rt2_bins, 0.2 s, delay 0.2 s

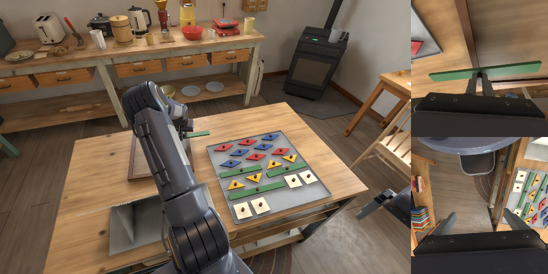R 377 3 399, 0 0 -100, 0 100 0, 110. L 248 750 93, 18 30 -94, -85 52 0, 12. Base. Head 62 46. Camera 10 72 803, 33 61 -72, 88 -47 0

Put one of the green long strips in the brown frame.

0 128 128 128 128 128 128 0 102 154 126 127 128 126 235 128 128 128 128 128
